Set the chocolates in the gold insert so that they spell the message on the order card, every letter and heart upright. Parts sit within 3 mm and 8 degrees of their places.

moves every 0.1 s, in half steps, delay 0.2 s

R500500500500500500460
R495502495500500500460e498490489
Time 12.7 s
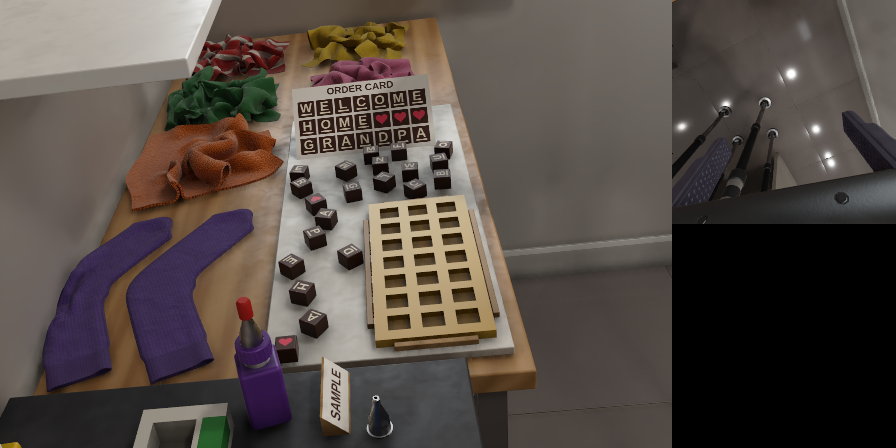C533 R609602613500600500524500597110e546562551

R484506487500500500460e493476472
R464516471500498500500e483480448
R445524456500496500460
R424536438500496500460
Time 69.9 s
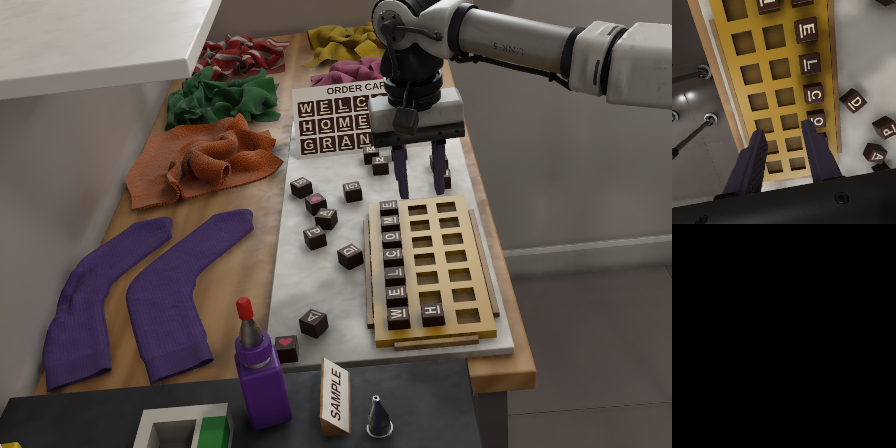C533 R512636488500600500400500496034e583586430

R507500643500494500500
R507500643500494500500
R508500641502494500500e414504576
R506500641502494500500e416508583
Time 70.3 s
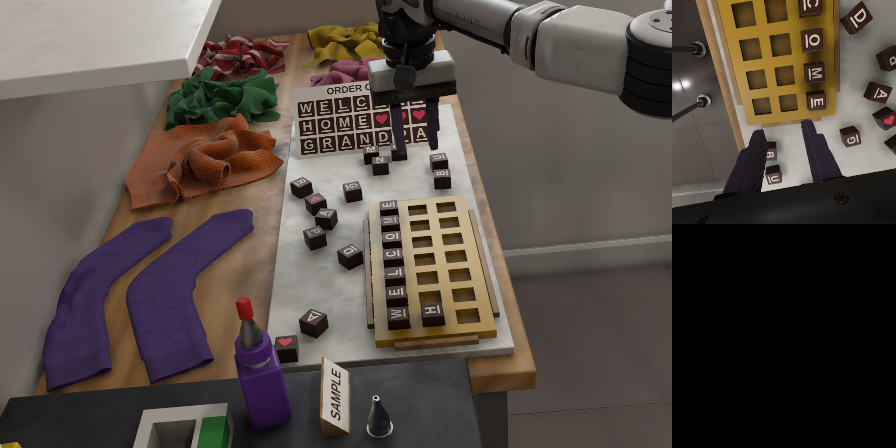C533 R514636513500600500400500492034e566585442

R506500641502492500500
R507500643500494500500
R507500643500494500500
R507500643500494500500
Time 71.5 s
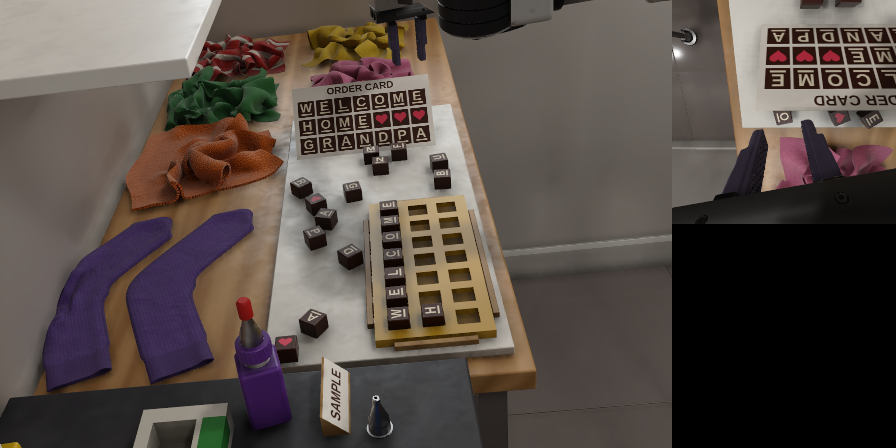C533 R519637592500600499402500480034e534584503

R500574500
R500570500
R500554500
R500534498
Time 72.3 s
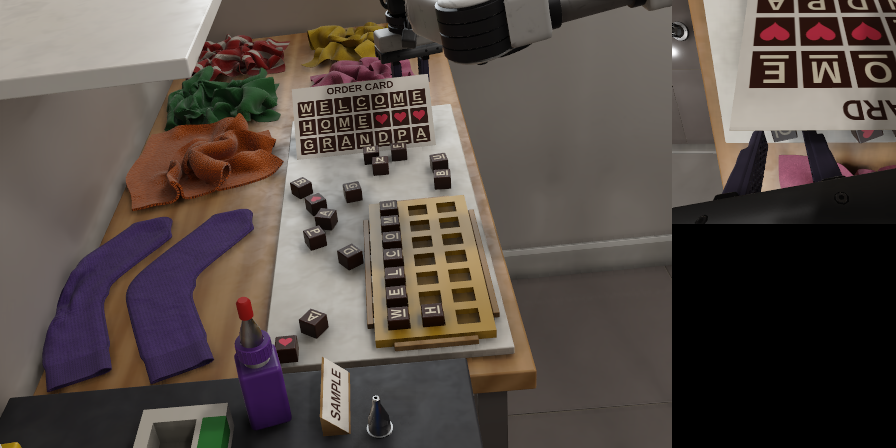C533 R519656593500600500402500480034e535593504

R502502502
R501504504
R501514504
R500522502
R500522500
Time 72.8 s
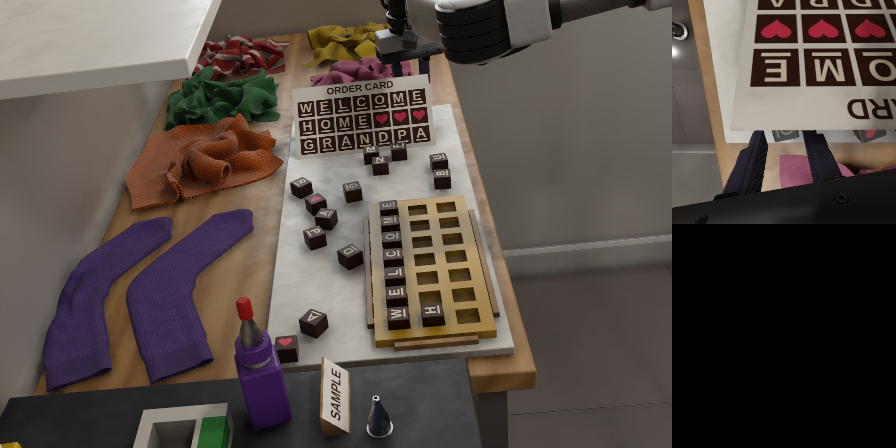C533 R519658594500600500402500480034e535594504

R500516500500500500488
R500508498
hold
R500500500
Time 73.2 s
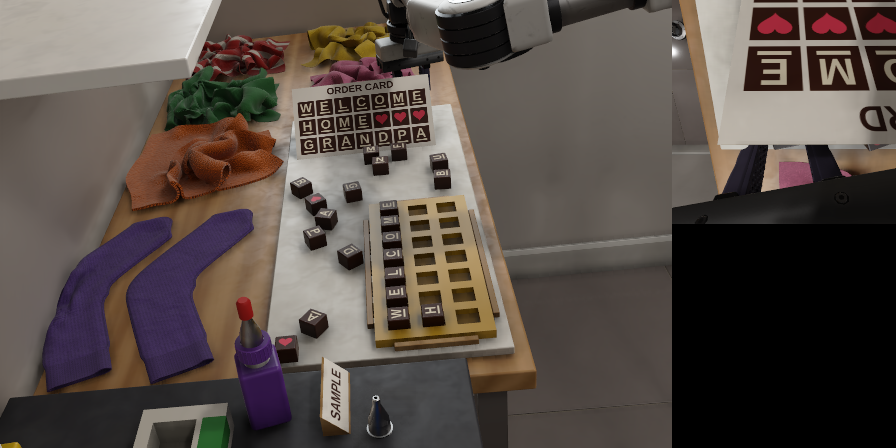C533 R519661594500600500402500480034e535595505

hold
hold
hold
R500490500
R500476500
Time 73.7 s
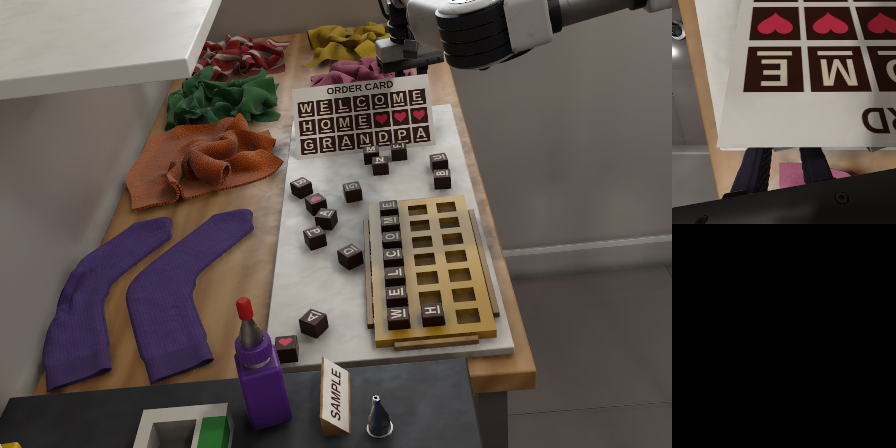C533 R519661594500600500402500480025e535595505

R500452500
R498430500
R498412500
R498408500
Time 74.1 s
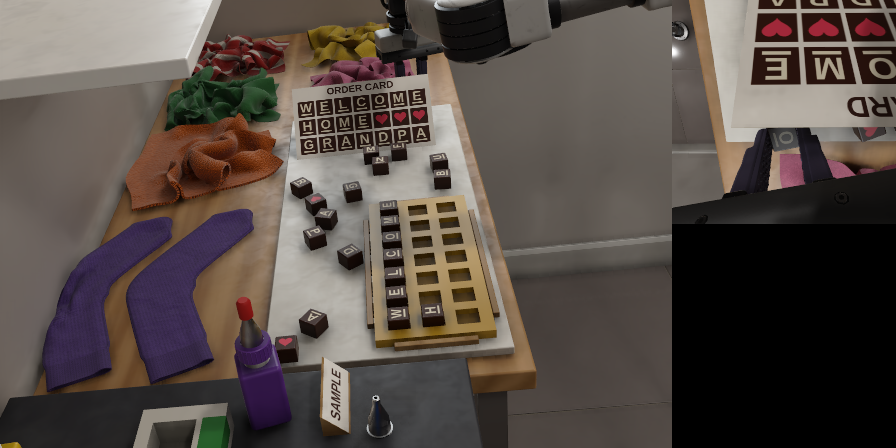C533 R519652594500600500402500480025e535591504

R501420496e499468496
R500436490
R498462463
R495480434500502500500
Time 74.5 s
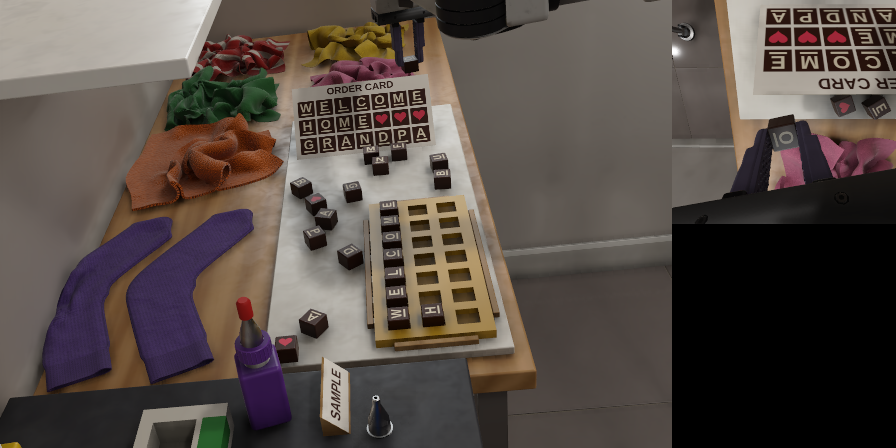C533 R519635592500600500402500480025e534584503

R494494397500504500500
R493498375500506500500
R494500361500508498500
R495500357500508498500e551510373
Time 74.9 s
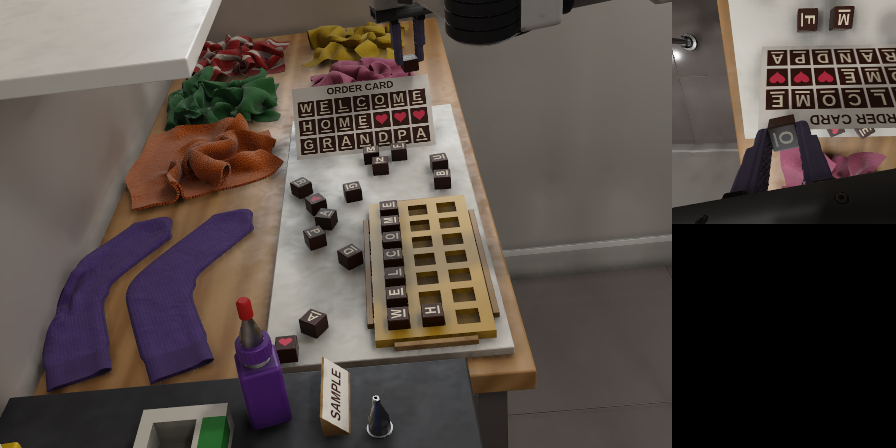C533 R518633575499600500402499482025e537583486

R493500357500506498500e560512377
R493500357500506500500e566508388
R491500356498506500500e574504393
R493500357498506500500e578506404
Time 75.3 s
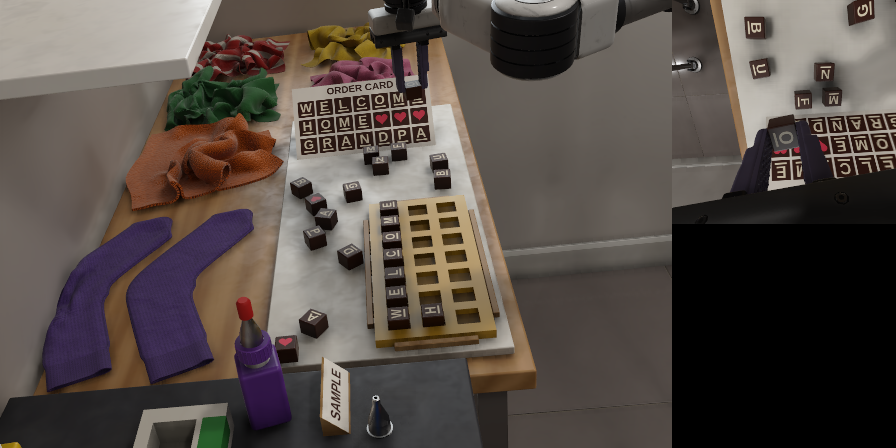C533 R516633542500600501401500488025e549585461

R493500357498506500500
R493500357500506500500
R493502357500508500500
R493504357
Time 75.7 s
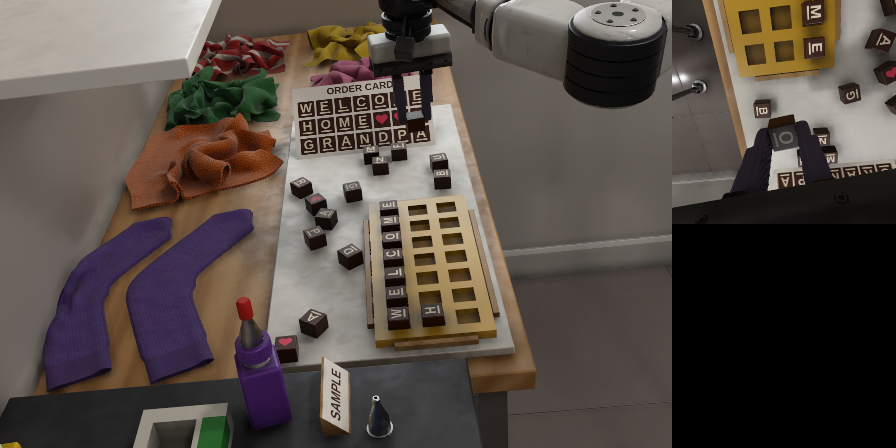C533 R514633517500600501400500492025e566585442

R493516357498506500500e580512451
R493532357498506500500
R493556357498508500500
R492574359498508500500
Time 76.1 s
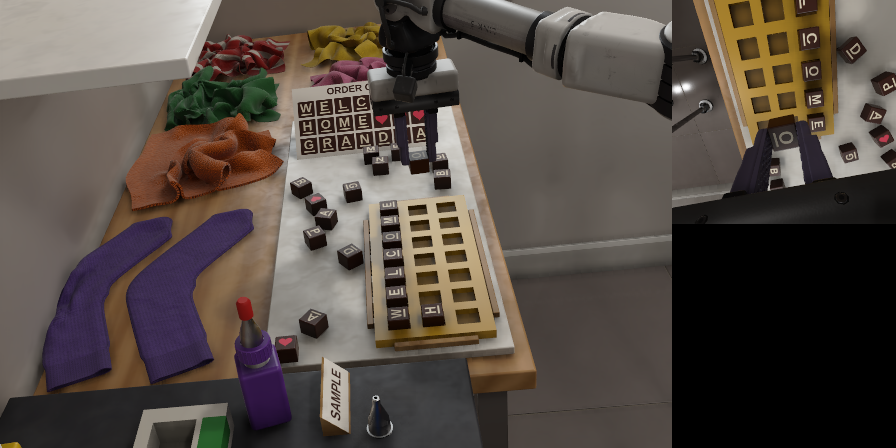C533 R512637488500600501400500496025e583588431

R493582367498506500500
R494576381500506500500e545536488
R495556412
R497536445
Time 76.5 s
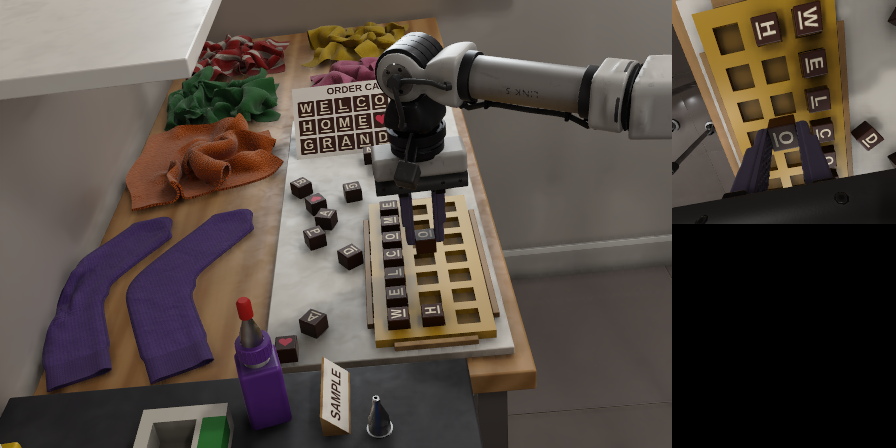C533 R511652461500600501400500501025e594594426

R498516475498502500500
R499506492
hold
hold
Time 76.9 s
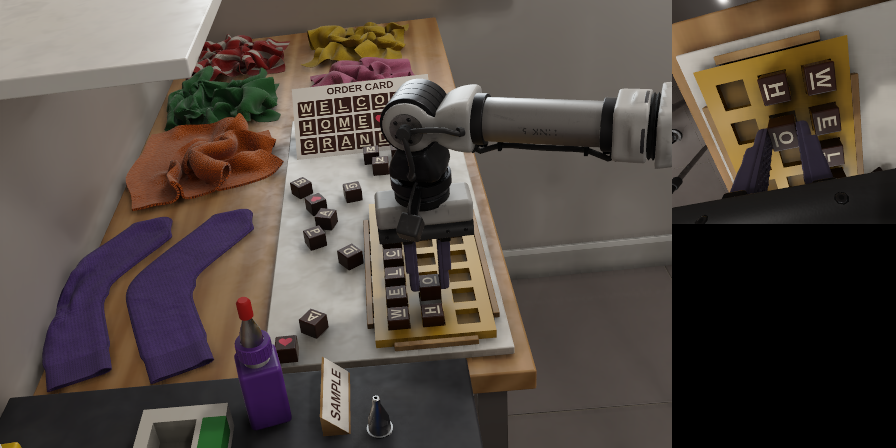C533 R510657454500600501400500502025e596596426

hold
R500506500
R500512500
R500516500
R500512502
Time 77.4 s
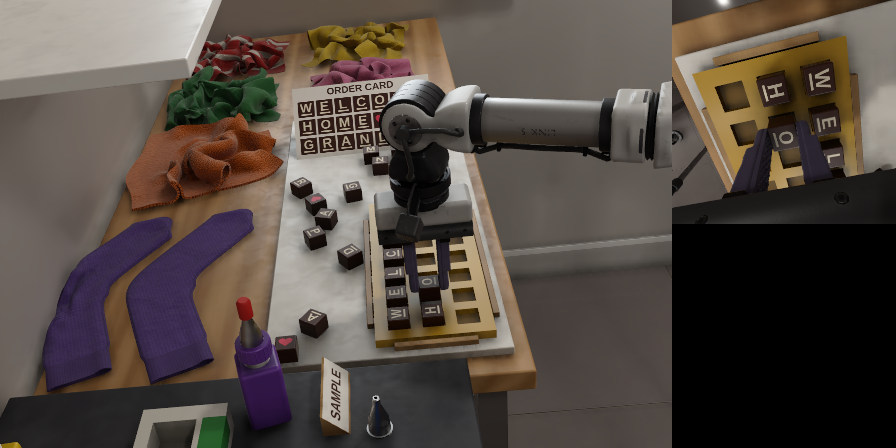C533 R510658454500600500400500502025e596596426

R500508502
R500504500500500500506
hold
hold
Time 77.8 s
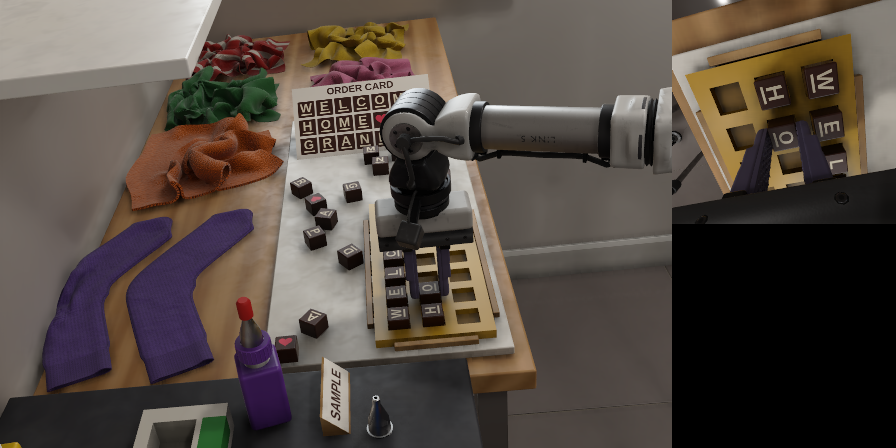C533 R510659454500600500400500502025e596597426

R500500500
hold
R500494500
R500486502
R497474516
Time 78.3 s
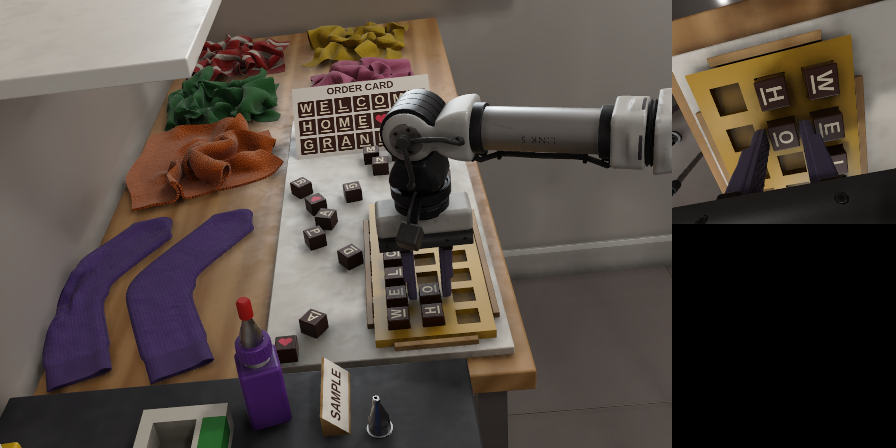C533 R510660454500600500400500502031e596597426

R494470533500500500503
R490476567
R487488597
R483496623e441510526
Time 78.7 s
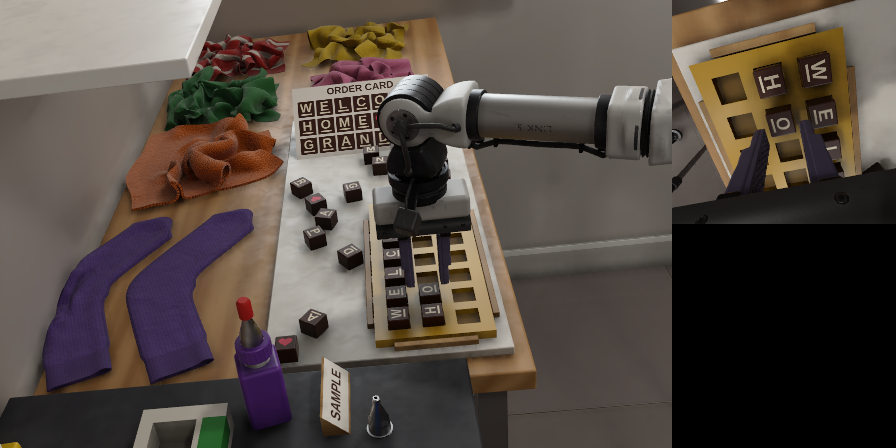C533 R509654460500600500400500502031e593595427

R481500633
R480500639
R480500639
R482500639
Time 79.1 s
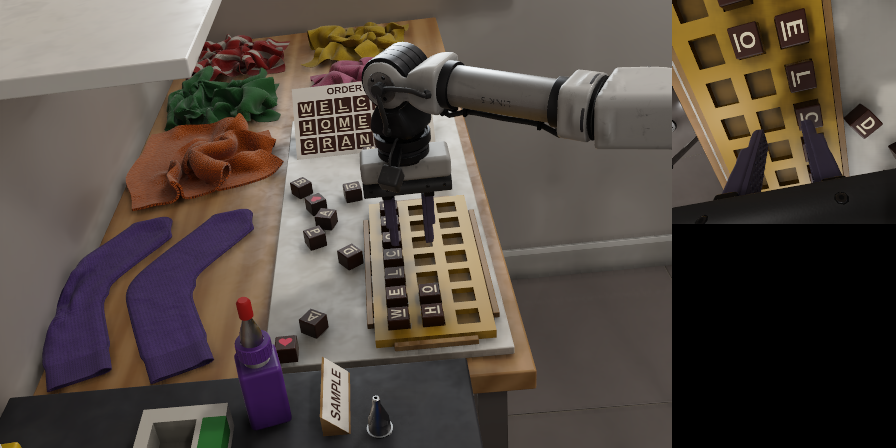C533 R506654483500600500400500502034e579596433

R482502639
R482500637e421510569
R480500637e421510580
R480500637e424508586
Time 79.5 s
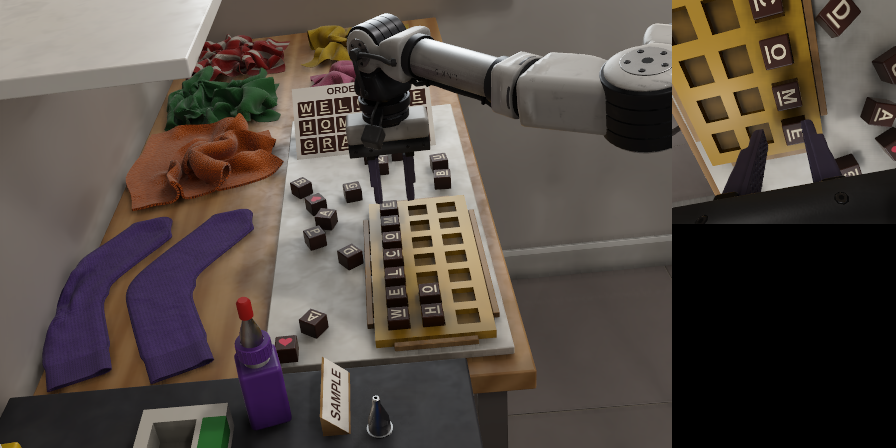C533 R503654511501600500400501502034e563597446

R480500637
R482504629
R484508615502500502500
R487512583
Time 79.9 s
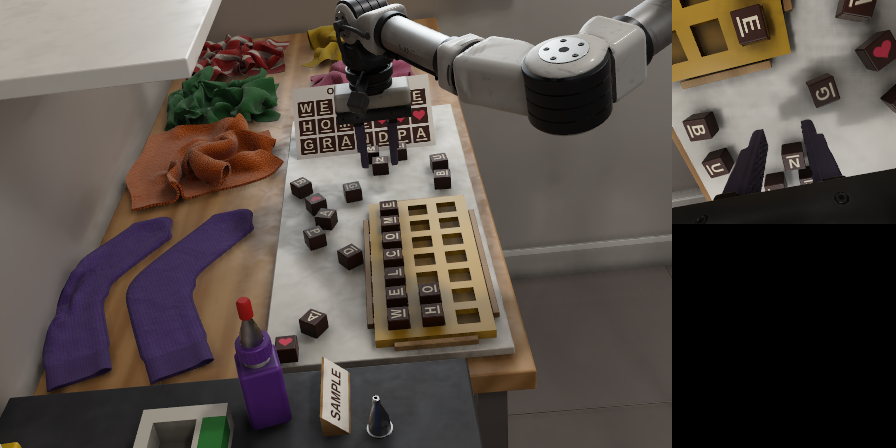C533 R499654541501600500400501502034e548597465

R493514554
R496510524
hold
hold
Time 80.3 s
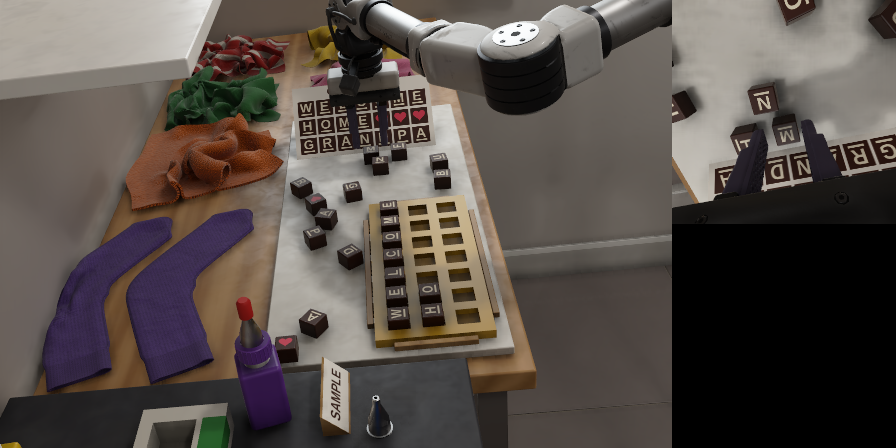C533 R497656554500600500400500502034e543598475

hold
R500514500
R500524500
R500528500
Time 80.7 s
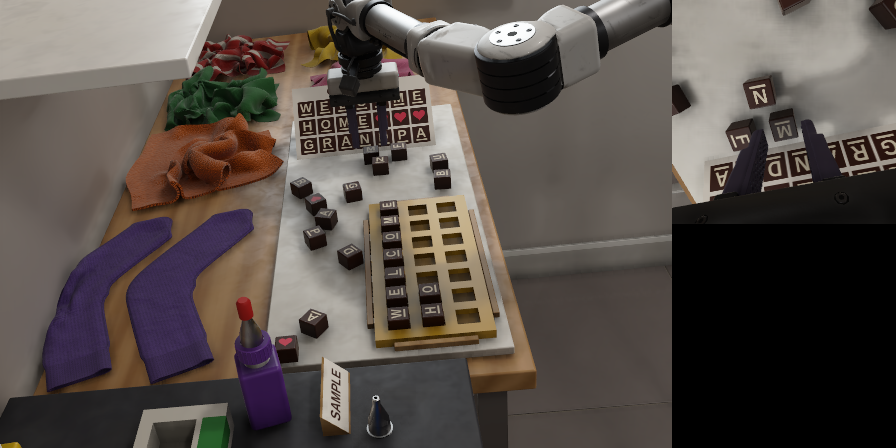C533 R497657554500600501400500502034e543598475

R500520500500500500489
R500510500
hold
hold
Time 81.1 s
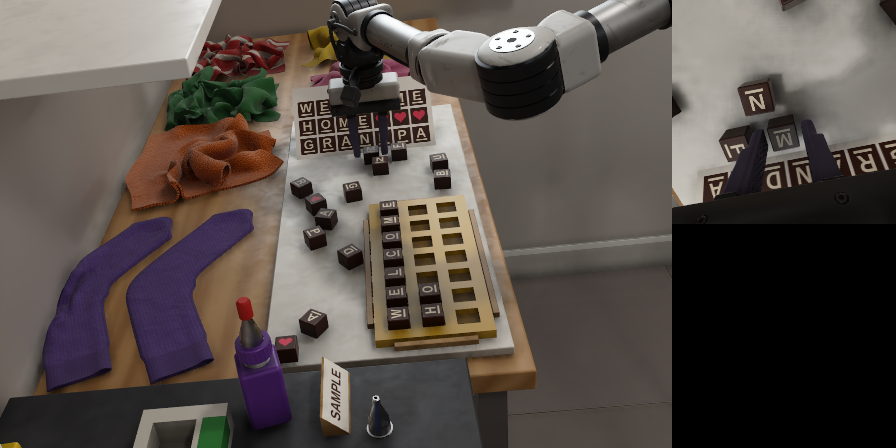C533 R497661554500600501400500502034e543600475

hold
R500500500
hold
R500494500
R500484500
R501468496500498500500
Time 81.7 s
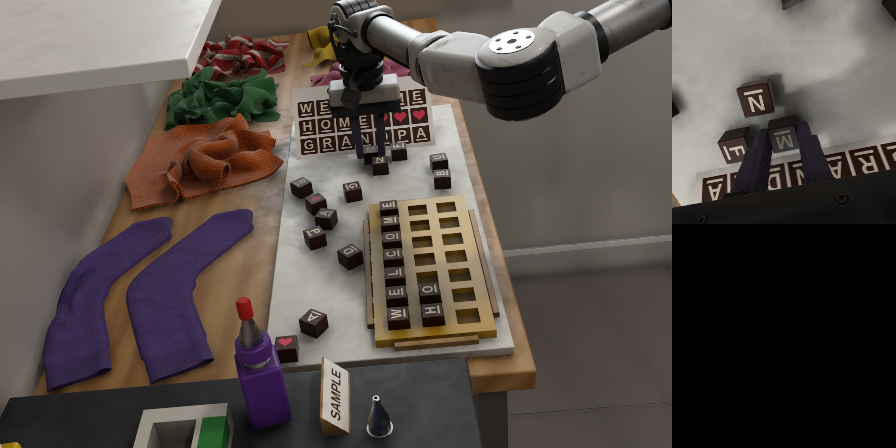C533 R497661554500600501400500502025e543600475

R502458488500494500500
R504460464500482500500e511488471
R509470439500468500500e525498452
R514484407500452500500
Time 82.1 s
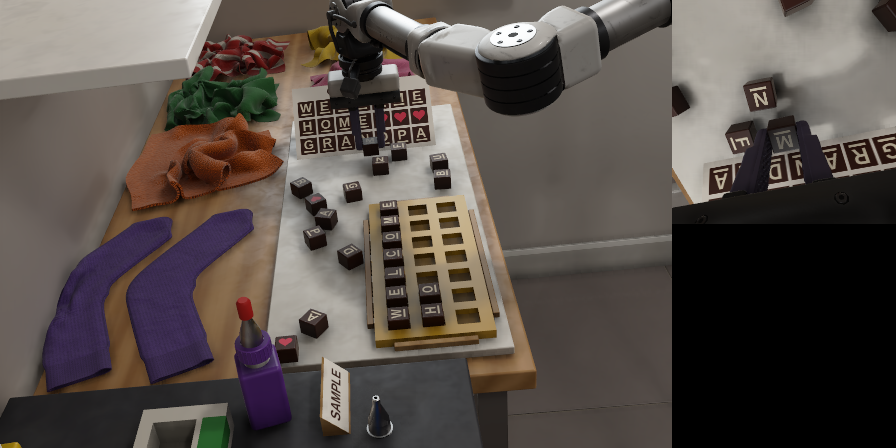C533 R498655552500600501400500499025e544597472

R518494383500442500500
R521500370500436498500
R523500368500434498500
R523500368498432500500e579512418
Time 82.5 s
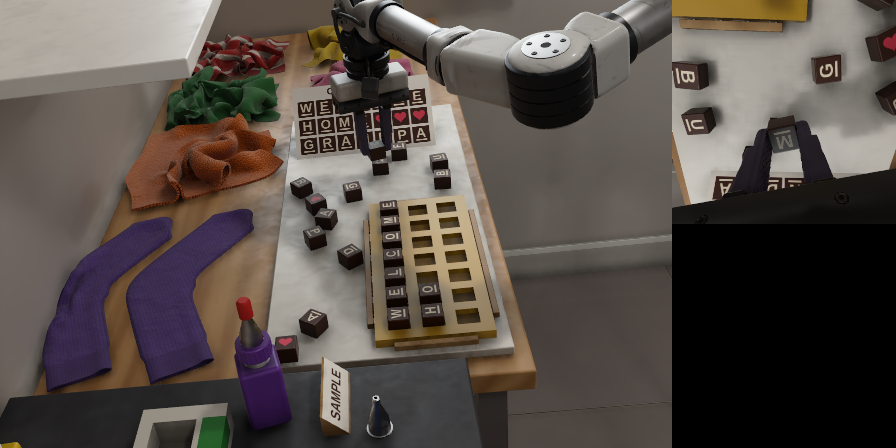C533 R500652533499600501406500466025e554598456

R521500368498432500500e582514427
R519500367500434500500
R521500368500434498500
R521500370500434498500
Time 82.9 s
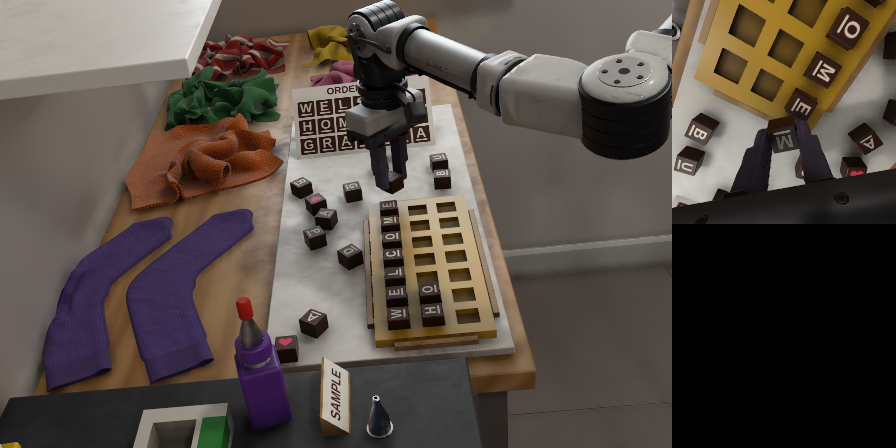C533 R504652506500600500432500427025e571601440

R520502372500434500500
R519514378498438500500e573514466
R517524389498444500500
R512524419498460500500
